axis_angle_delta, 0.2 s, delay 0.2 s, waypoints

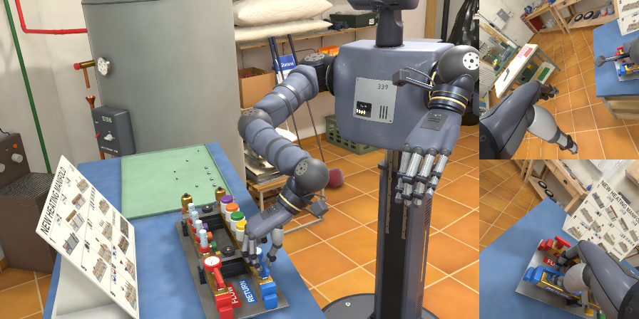R 632 30 94, 8 -3 -100, 83 -56 9, 5, tips 13 37 124, 22 57 126, 7 59 125, -10 43 56, -22 42 51. L 500 300 307, 0 0 -100, -100 0 0, 96, tips 15 12 123, 21 -106 124, 4 -106 125, -13 -107 122, -28 -104 102. Base. Camera 1231 609 682, -64 -67 -38, -70 71 -8

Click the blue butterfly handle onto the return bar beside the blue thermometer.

right position: 0.0 -1.4 3.0; rotation: 0.03 -0.40 0.91 0.3; gripper: 2.7; thumb: 0.1 -1.5 -0.1; index: 0.0 1.3 0.0; middle: 0.0 1.3 0.0; ring: 0.0 -0.2 0.2; little: 0.0 -0.1 0.3
left position: 0.0 -0.1 -0.1
base: 0.0 0.0 0.0
